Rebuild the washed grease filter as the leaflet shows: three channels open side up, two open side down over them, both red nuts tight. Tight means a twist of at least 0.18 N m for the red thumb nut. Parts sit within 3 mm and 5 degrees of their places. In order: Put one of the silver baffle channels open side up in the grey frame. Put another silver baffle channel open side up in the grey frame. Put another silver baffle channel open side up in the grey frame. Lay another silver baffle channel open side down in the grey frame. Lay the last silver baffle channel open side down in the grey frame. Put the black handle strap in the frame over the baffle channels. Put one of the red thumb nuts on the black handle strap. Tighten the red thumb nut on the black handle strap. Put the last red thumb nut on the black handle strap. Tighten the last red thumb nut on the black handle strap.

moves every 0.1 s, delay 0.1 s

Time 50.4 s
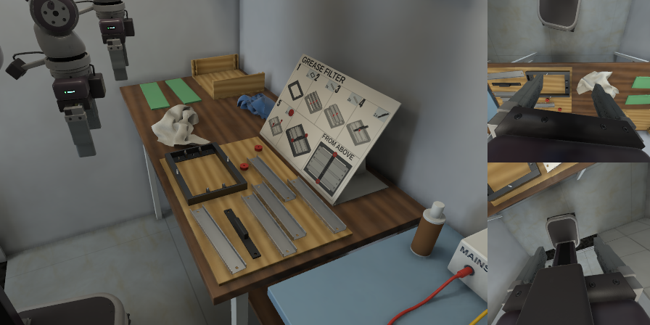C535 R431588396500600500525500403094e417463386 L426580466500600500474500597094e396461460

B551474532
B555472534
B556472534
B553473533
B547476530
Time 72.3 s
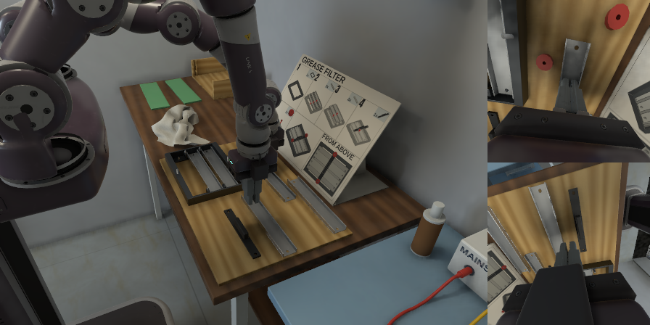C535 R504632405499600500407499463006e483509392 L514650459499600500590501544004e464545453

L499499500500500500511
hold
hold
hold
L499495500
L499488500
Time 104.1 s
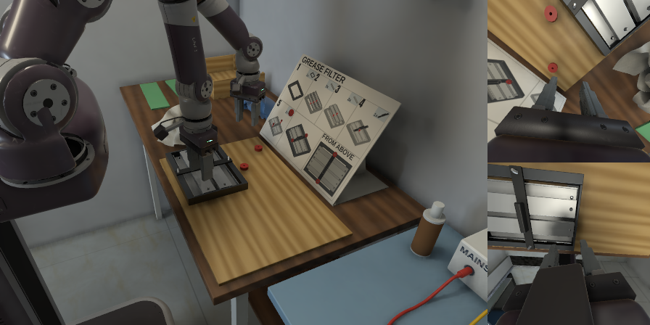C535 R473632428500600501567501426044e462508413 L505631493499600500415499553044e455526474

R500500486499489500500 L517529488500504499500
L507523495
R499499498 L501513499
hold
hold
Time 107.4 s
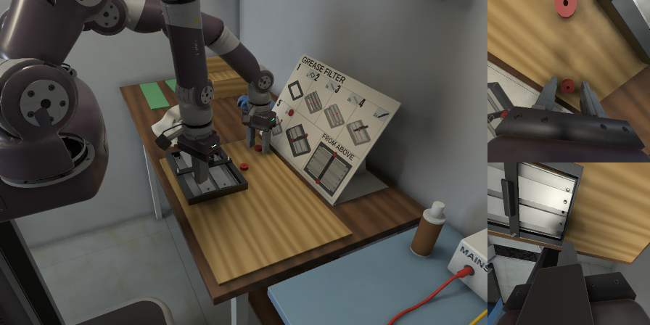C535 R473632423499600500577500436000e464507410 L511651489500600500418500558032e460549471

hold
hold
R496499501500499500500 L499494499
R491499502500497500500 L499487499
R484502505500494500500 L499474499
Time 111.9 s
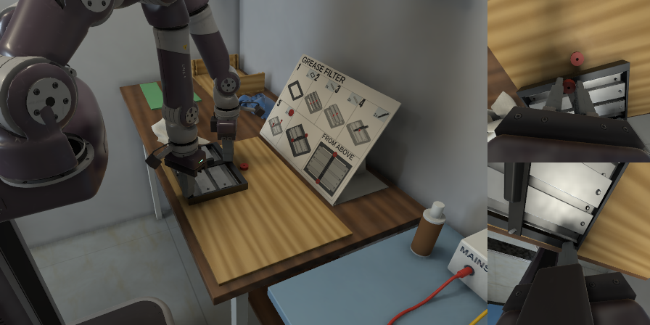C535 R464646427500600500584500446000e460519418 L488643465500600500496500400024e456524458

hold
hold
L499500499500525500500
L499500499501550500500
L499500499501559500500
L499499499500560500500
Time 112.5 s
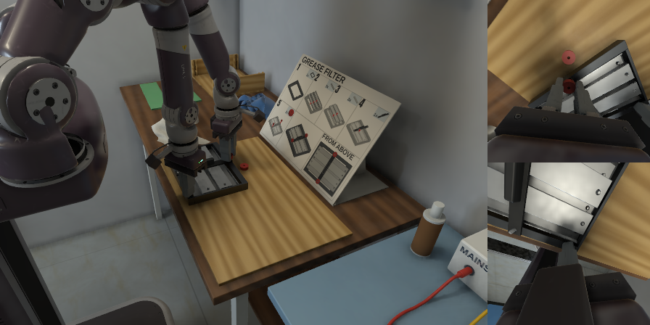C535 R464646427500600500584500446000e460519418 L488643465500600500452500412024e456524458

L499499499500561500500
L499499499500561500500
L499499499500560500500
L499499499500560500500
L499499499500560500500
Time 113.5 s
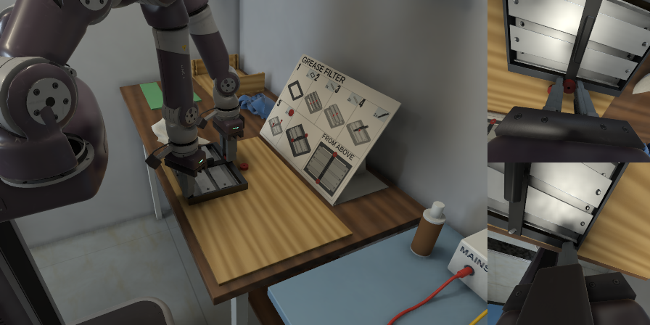C535 R464646427499600500584500446000e459519418 L488643465500600500461500592024e456524458

L498499499501561500500
L498499499501560501500
L499499499501560500500
L499499499501560500500
L499499500501560500500
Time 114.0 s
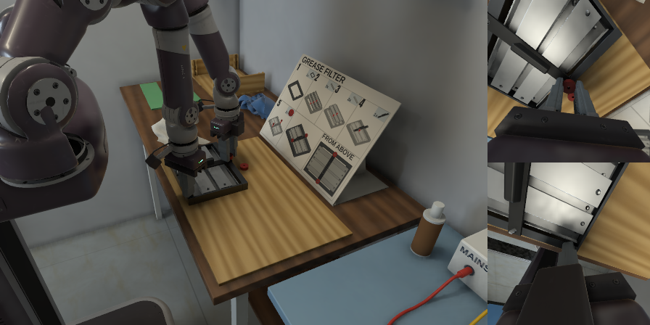C535 R464646427499600500584500446000e459519418 L488643465500600499566500575024e456524458

L499499500501560500500
L499499500501560500500
L499499500501561499500
L499499500501560499500
L499499500501560500500
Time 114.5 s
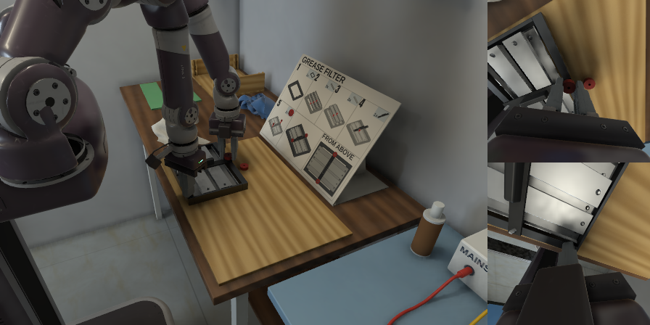C535 R464646427499600500584500446000e459519418 L488643465500600500593500463024e456524458

L499499500500560500500
L499499499500556500500
L499499499501536500500
L499499499500513500500
L499499499500502500500
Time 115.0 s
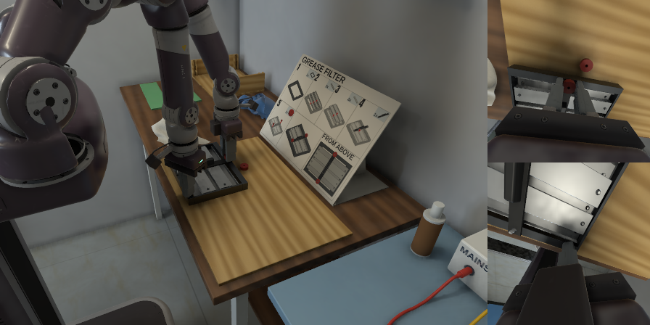C535 R464646427499600500584500446000e459519418 L488643465500600500542500409024e456524458

hold
L499499499500496500510
L499499499500475500509
L499499499500453500500
L500499500500442500500
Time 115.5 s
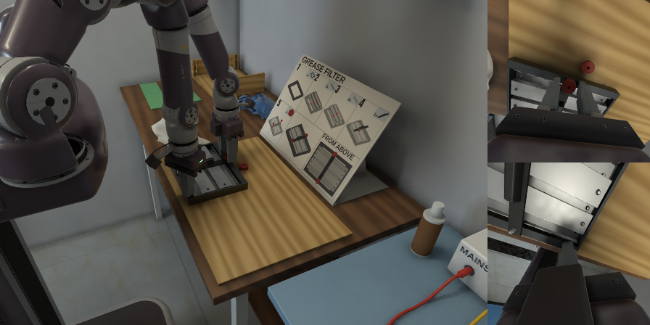C535 R464646427499600500584500446000e459519418 L488643465500600500563500422033e455524458

L500499500500440500500
L500499500500440500500
L500499499500440500500
L499499499500439500500
L499499500500440500500
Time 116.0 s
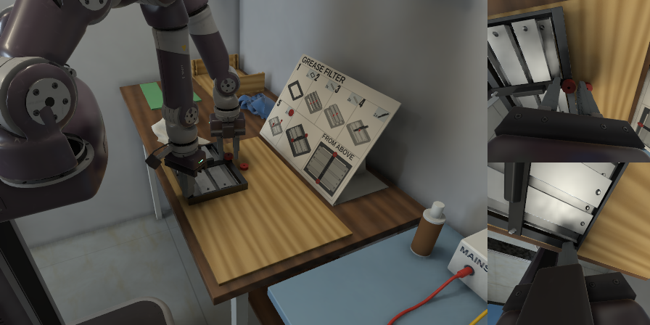C535 R464646427499600500584500446000e459519418 L488643465500600500595500533033e455524458

L499499500499440500500
L500499499499440500500
L500499499500440500500
L500500499500440500500
L499500500500440500500
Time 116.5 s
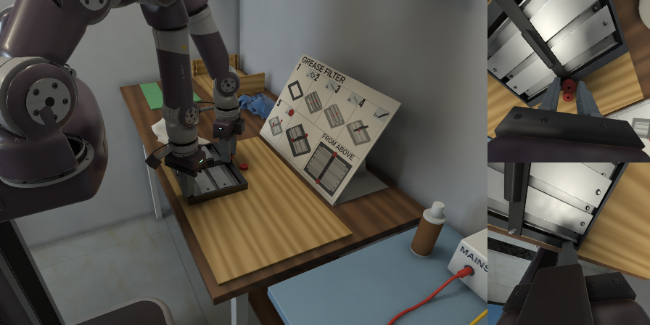C535 R464646427499600500584500446000e459519418 L488643465500600500523500597033e455524458

L499499500500440500500
L499499499500440500500
L500499499499440499500
L500499500499440499500
L499499500500440500500
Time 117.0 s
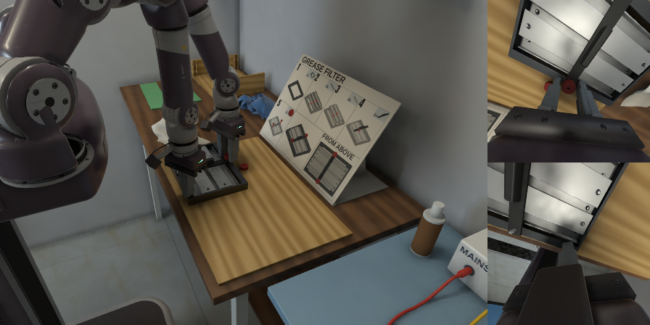C535 R464646427499600500584500446000e459519418 L488643465500600500416500555033e455524458

L499499499500440500500
L500499499500440500500
L499499499499440500500
L499500499500440500500
L500500500500440500500
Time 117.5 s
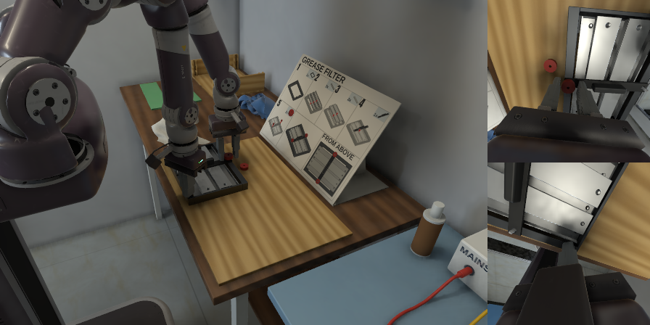C535 R464646427499600500584500446000e459519418 L488643465500600500409500458033e455524458

L500499500500440499500
L500499500500440499500
L499499499500444500500
L499499499500465500500
L500499499500487500500
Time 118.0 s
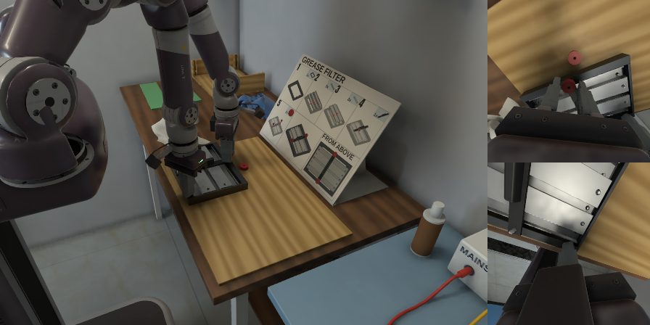C535 R464646427499600500584500446000e459519418 L488643465500600500491500400033e455524458

hold
hold
L499499500500525500482
L499499500500550500500
L499499499501560500500
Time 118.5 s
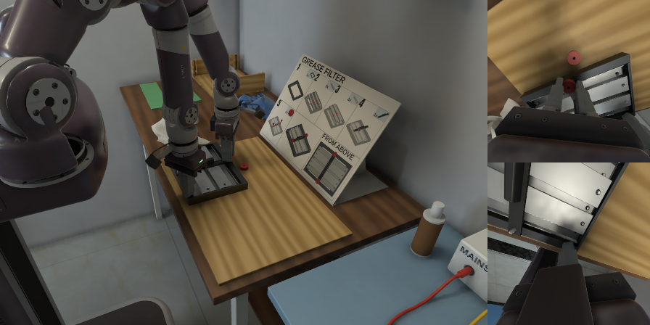C535 R464646427499600500584500446000e459519418 L488643465500600500472500404023e455524458

L499499499501560500500
L499499499500560500500
L499499499500560500500
L499499499500560500500
L499499499500561500500
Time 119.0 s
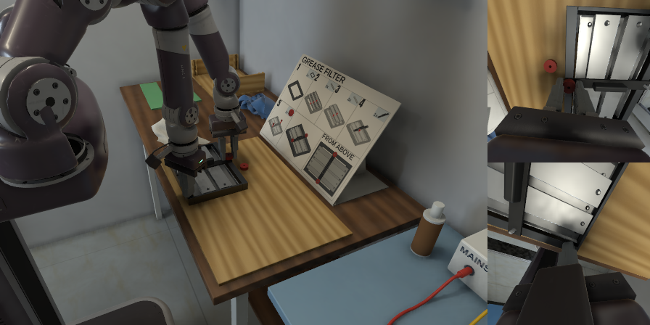C535 R464646427499600500584500446000e459519418 L488643465500600500401500483023e455524458

L499499499501561500500
L499499499501560500500
L499499499500560500500
L499499499500560500500
L499499499501560500500
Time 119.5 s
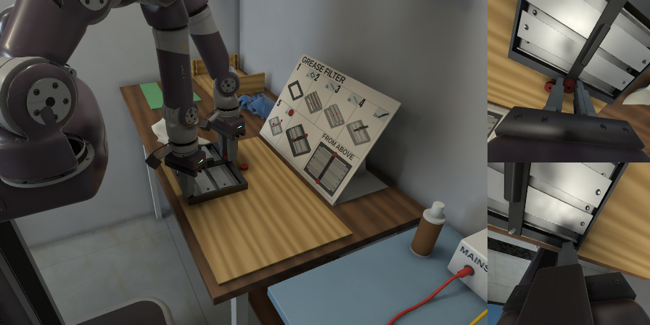C535 R464646427499600500584500446000e459519418 L488643465500600500442500581023e455524458

L499499499501560500500
L499499499501560500500
L499499499501560500500
L499499499501560500500
L499499500501560500500
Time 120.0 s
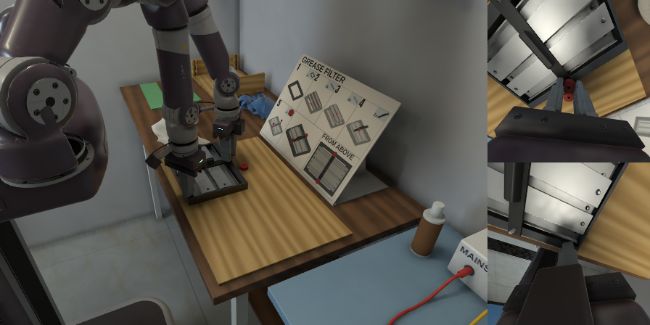C535 R464646427499600500584500446000e459519418 L488643465500600500548500588023e455524458

L499499500501560500500
L499499500501560500500
L499499500501560499500
L499499500501560499500
L499499500501561499500
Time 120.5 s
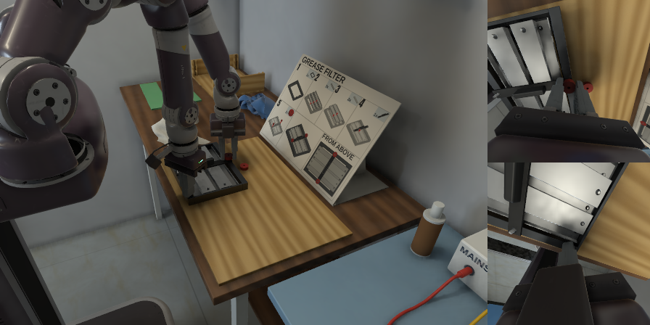C535 R464646427499600500584500446000e459519418 L488643465499600499600501496023e455524458

L499499500501561499500
L499499500501560499500
L499499500501556499500
L499499500500535500500
L499499499500513500500
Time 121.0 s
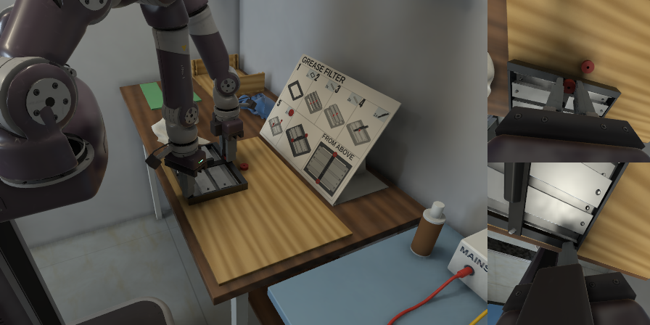C535 R464646427499600500584500446000e459519418 L488643465500600500543500410023e455524458

hold
hold
L499499499500475500510
L499499499500450500500
L500498500500440500500
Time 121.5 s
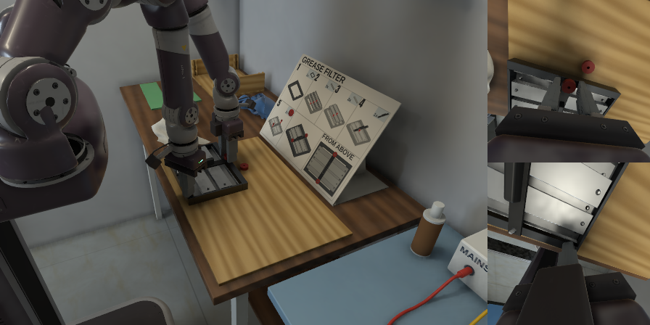C535 R464646427499600500584500446000e459519418 L488643465500600500562500422033e455524458

L500499500500440500500
L500499500500440500500
L500499499500440500500
L500499499500440500500
L499499499500440500500
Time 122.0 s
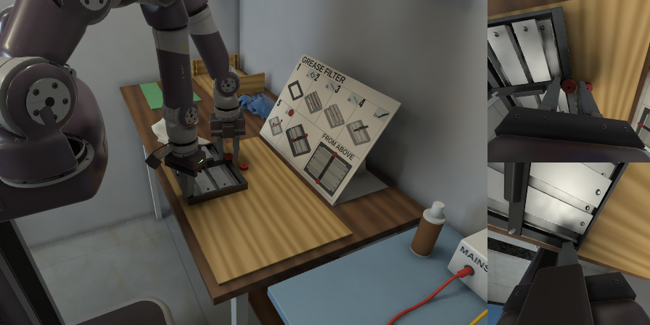C535 R464646427499600500584500446000e459519418 L488643465500600500595500532033e455524458

L499500500500440500500
L500499500500440500500
L500499500500440500500
L499499499500440499500
L499500499500440499500
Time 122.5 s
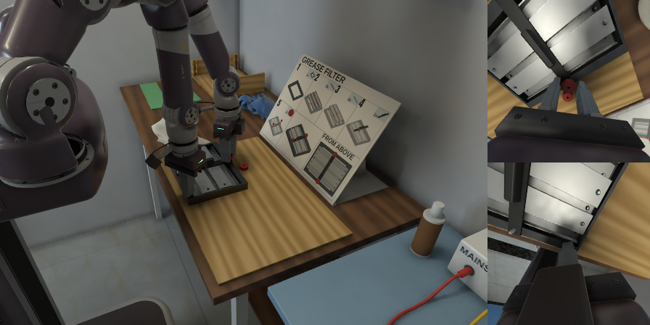C535 R464646427499600500584500446000e459519418 L488643465500600500523500597033e455524458

L499499499499440500500
L500499500499440500500
L500499500500439500500
L499499499500439500500
L499499499499440500500
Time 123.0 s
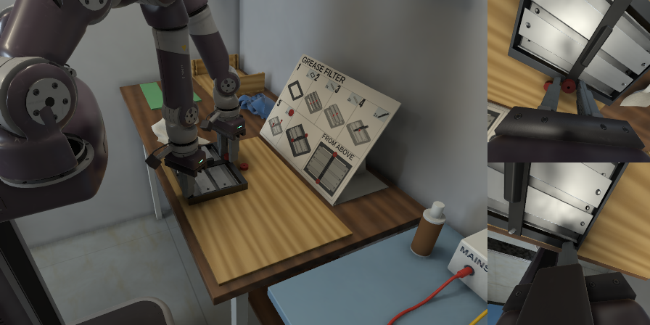C535 R464646427499600500584500446000e459519418 L488643465500600500416499554033e455524458

L499499499499440499500
L500500500500440499500
L500500499500440500500
L500499499500440500500
L499499499500440500500
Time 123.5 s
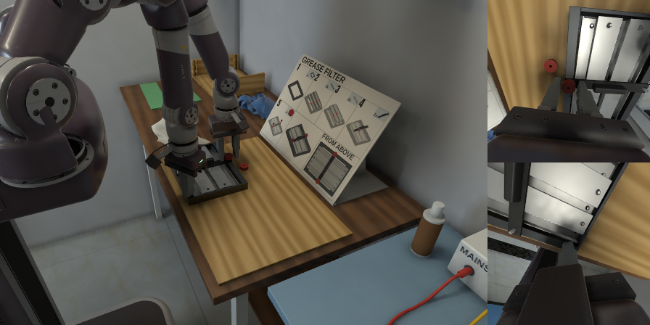C535 R464646427499600500584500446000e459519418 L488643465500600500409500458033e455524458

L499499500500440500500
L499499500500440500500
Re501502499 L500499500500444499500e503498501
L500499499500465499500
L499500499500487500500
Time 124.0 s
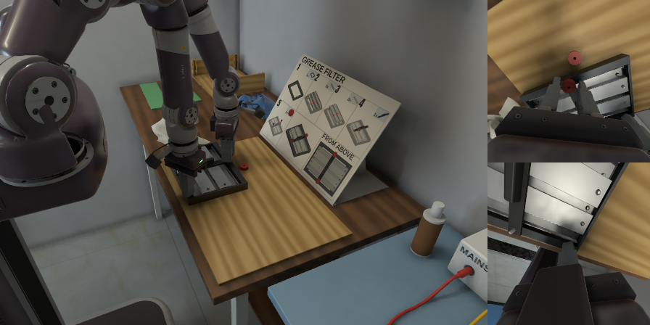C535 R464646427499600500584500446000e459519417 L488643465500600500494500400033e456524458

hold
hold
L499499499500526500482
L500499499500550500500
L500499499500559500500
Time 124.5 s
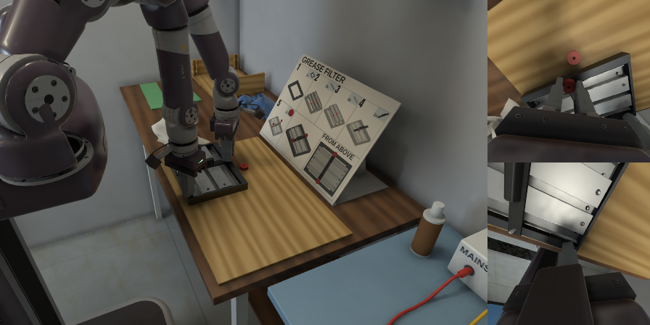C535 R464646427499600500584500446000e459519418 L488643465500600500471500404024e456524458

L500499499500560500500
L499499499501561500500
L499499499501560500500
L499499499500560500500
L499499499500560500500
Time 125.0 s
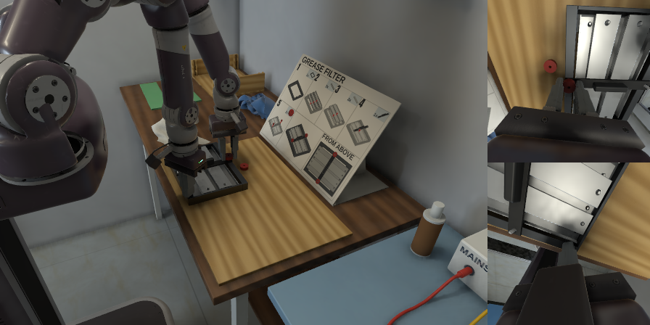C535 R464646427499600500584500446000e459519418 L488643465500600500401500483024e456524458

L499499499500560500500
L499499499501560500500
L498499499501561500500
L498499499500560500500
L498499499500560501500
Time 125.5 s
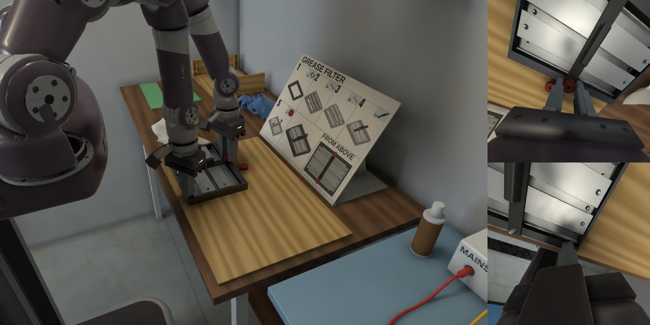C535 R464646427499600500584500446000e459519418 L489643465501600500451500587024e456524458

L498498500501560501500
L499498500501560500500
L499498500501561500500
L499498499501561500500
L499498499501560500500
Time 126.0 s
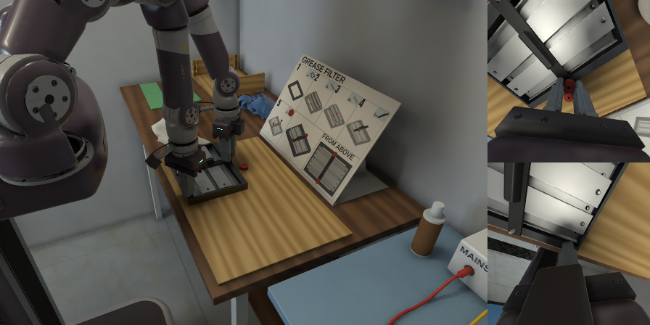C535 R464646427499600500584500446000e459519418 L488643465500600499548501588023e456524459

L499498500501560500500
L499498500501560500500
L499498500501560499500
L500498500501560499500
L500498500501560499500
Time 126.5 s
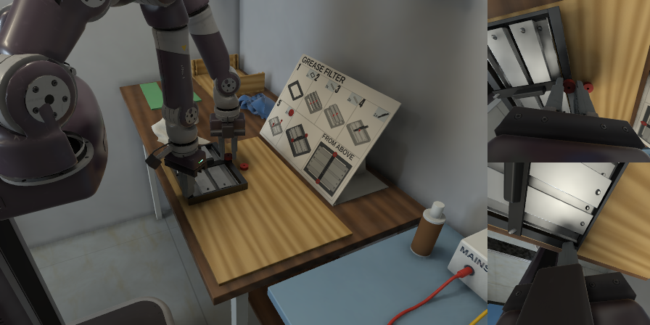C535 R464646427499600500584500446000e459519418 L488643465499600499600501496023e456524459

L500498499501560499500
L500498499501561499500
L500498499500556499500
L500498499500535499500
L500498499500513499500
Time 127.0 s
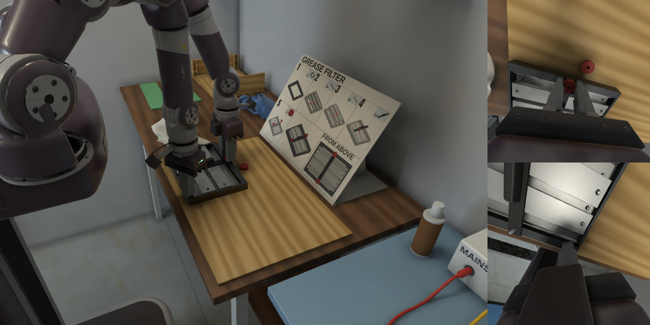C535 R464646427499600500584500446000e459519418 L488643465499600500546500411023e456524458

hold
hold
L500498499500475500510
L500498499500450500500
L499499499500441499500
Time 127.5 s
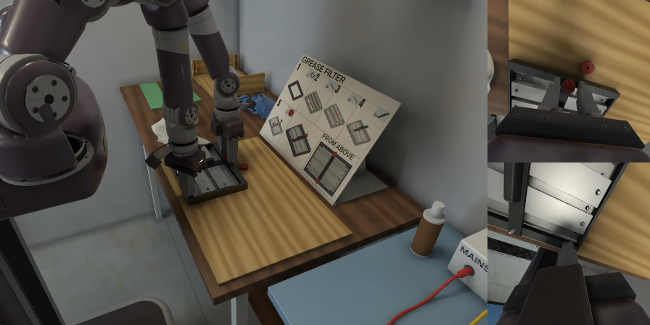C535 R464646427499600500584500446000e459519418 L488643465499600500570501429033e456524458

L499500500500440499500
L499500500499440500500
L499499500499440500500
L500499499500440500500
L500499499500440500500
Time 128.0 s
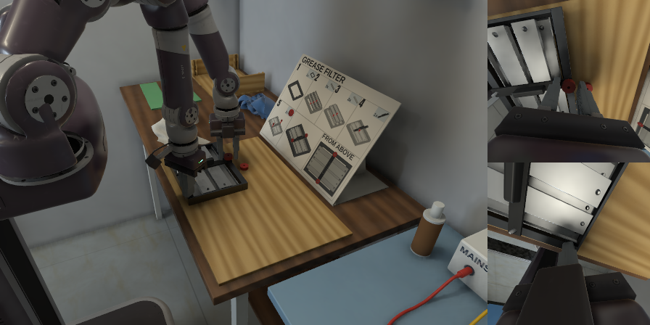C535 R464646427499600500584500446000e459519418 L488643465500600500595500532033e456524458

L499499499500440500500
L499499500500439500500
L499500500499440500500
L500500499499440500500
L500499499500440500500
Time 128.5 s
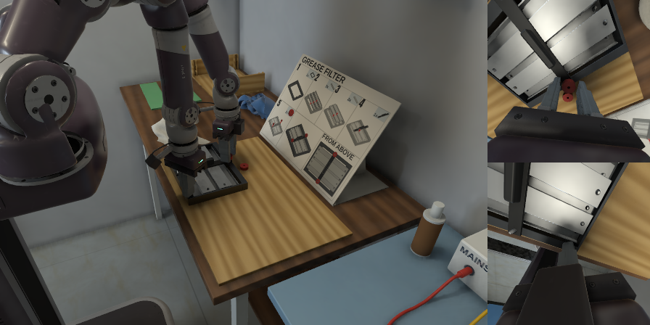C535 R464646427499600500584500446000e459519418 L488643465500600500523500597033e456524458

L499499499500440500500
L499499500500440500500
L500499500499440500500
L500499499499440499500
L499499499500440499500
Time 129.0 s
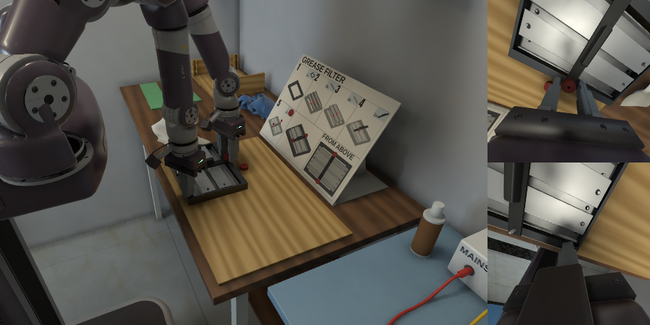C535 R464646427499600500584500446000e459519418 L488643465500600500423500564033e456524458

L499499499500440500500
L499499500500440500500
L500500500500440500500
L500500499499440500500
L499499499499440500500
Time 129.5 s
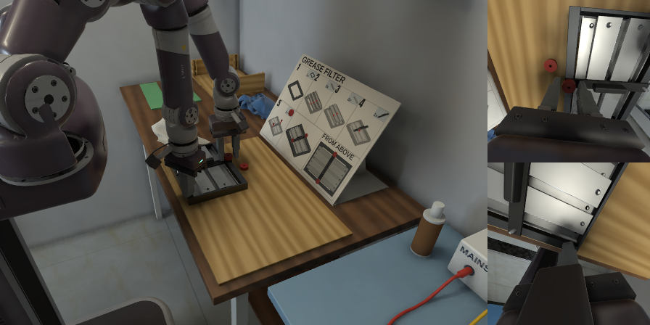C535 R464646427499600500584500446000e459519418 L488643465500600500409500458033e456524458

L499499500500440500500
L500499500500440500500
L500499499500444499500
L500499499500465499500
L499499499500487500500
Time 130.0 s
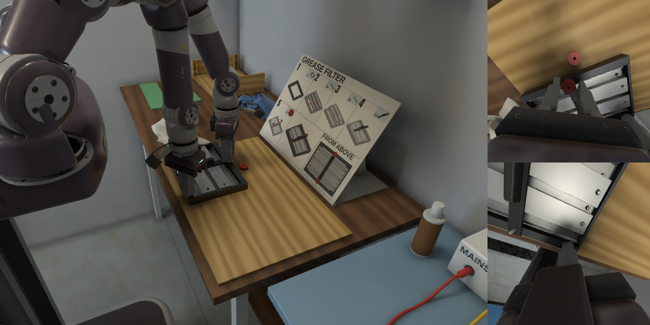C535 R464646427499600500584500446000e459519418 L488643465500600500491500400033e456524458

hold
hold
L500500500501526500482
L500500500501550500500
L499499499500560500500
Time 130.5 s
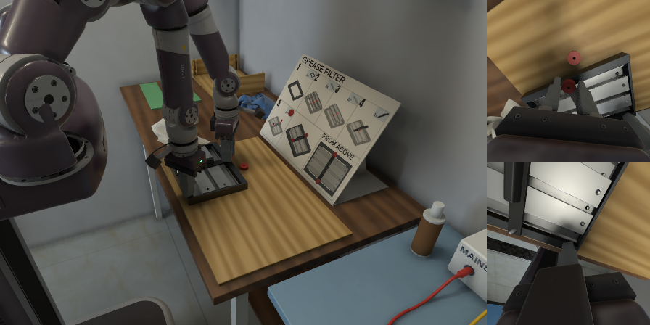C535 R464646427499600500584500446000e459519418 L488643465500600500471500404024e456524458

L499499499500560500500
L499499499501560500500
L499499500501560500500
L499499500500560500500
L499499500500560500500
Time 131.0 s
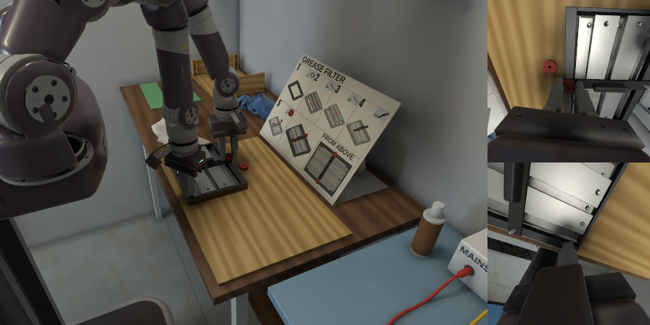C535 R464646427499600500584500446000e459519418 L488643465500600500401500483024e456524458

L500499500501560500500
L500499500501560500500
L500499500501560500500
L500499500501560500500
L500499500501560500500
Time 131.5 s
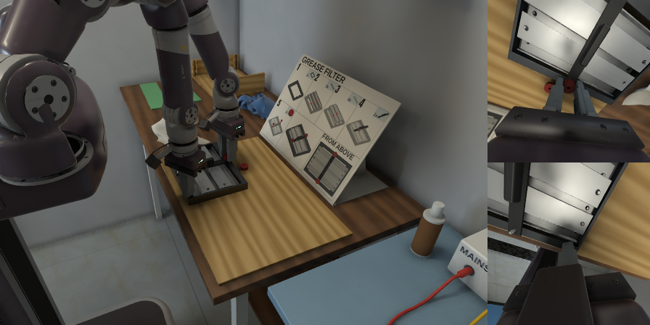C535 R464646427499600500584500446000e459519418 L488643465500600500442500581024e456524458

L500499499501561500500
L500499499501560500500
L500499499501560500500
L500499499501561500500
L500499499501560500500
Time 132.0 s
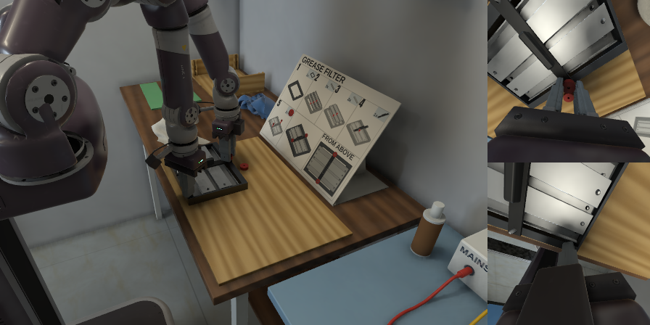C535 R464646427499600500584500446000e459519418 L488643465500600500548500588024e456524458

L500499499501560500500
L500499499501560500500
L499498499501560500500
L499498499500560499500
L499498499500560499500
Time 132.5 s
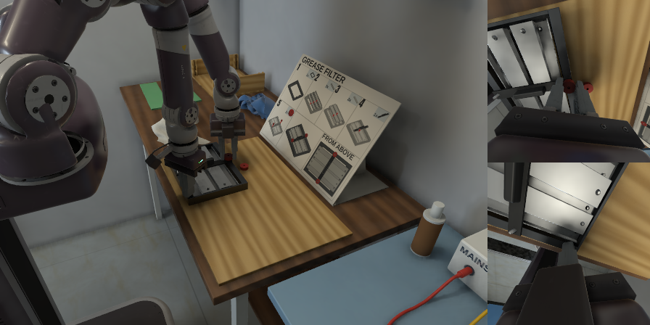C535 R464646427499600500584500446000e459519418 L488643465500600500599500485024e456524458

L499498499500561500500
L499499499501560500500
L499498499501556500500
L499498499500536500500
hold
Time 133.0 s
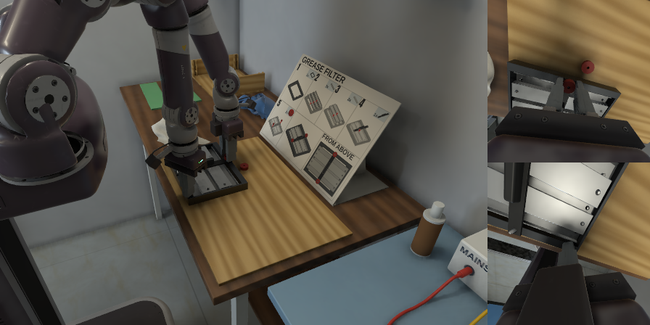C535 R464646427499600500584500446000e459519418 L488643465500600500543500410023e456524458

L499498499500502500500
hold
L499498499500496500510
L499498499500476500500
L499498499500455500500
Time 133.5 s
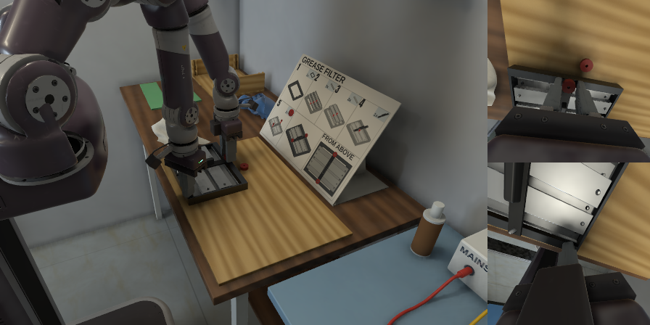C535 R464646427499600500584500446000e459519418 L488643465500600500554500416033e455524458

L499500500500445500500
L500500500499444500500
L500500500499443500500
L499499499500443500500
L499499499500443500500
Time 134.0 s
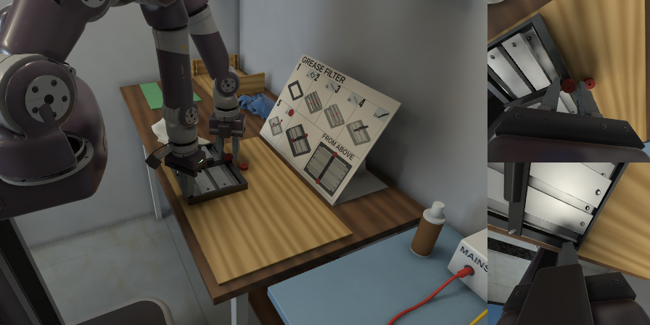C535 R464646427499600500584500446000e459519418 L488643465500600500600500504033e455524458

L499499499500443500500
L500499500500443500500
L500499500500443500500
L499499499499443500500
L499500499499444500500
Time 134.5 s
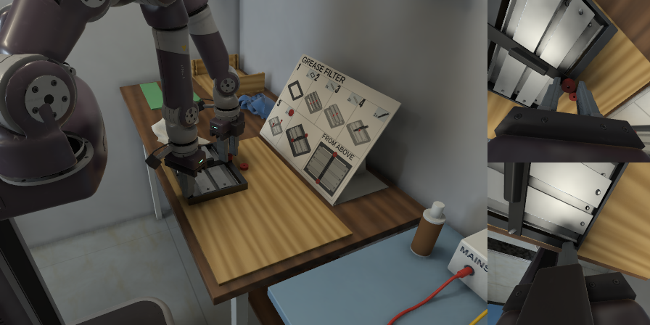C535 R464646427499600500584500446000e459519418 L488643465500600500555500584033e455524458

L499500500500444500500
L500499500500443500500
L500499499499443500500
L500499499499443500500
L499499499500443500500
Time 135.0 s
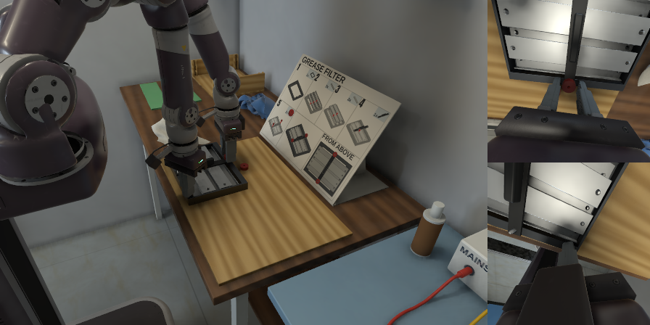C535 R464646427499600500584500446000e459519418 L488643465500600500454500589033e455524458

L499499499500443500500
L499499499500443500500
L499499500500443500500
L500499500500444499500
L500500500500444499500
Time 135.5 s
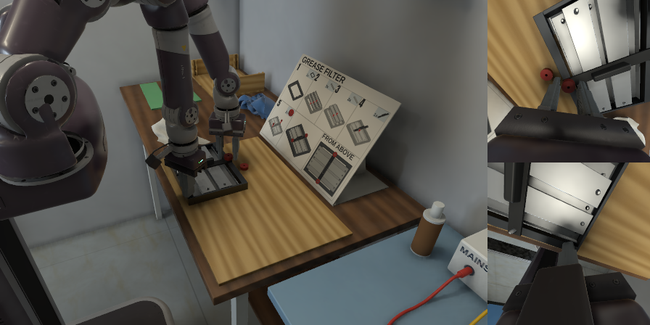C535 R464646427499600500584500446000e459519418 L488643465500600500400500503033e456524458

L499500499500443500500
L499499499499443500500
L500499499500444500500
L499499500500447500500
L499499499500466500500
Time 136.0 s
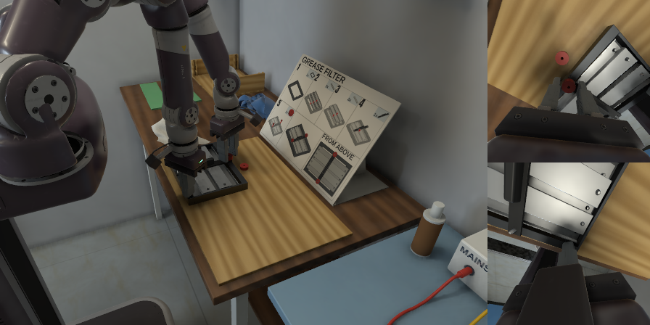C535 R464646427499600500584500446000e459519418 L488643465500600500455500411033e455524458

hold
hold
hold
L500499500500524499482
L500499500500548499500
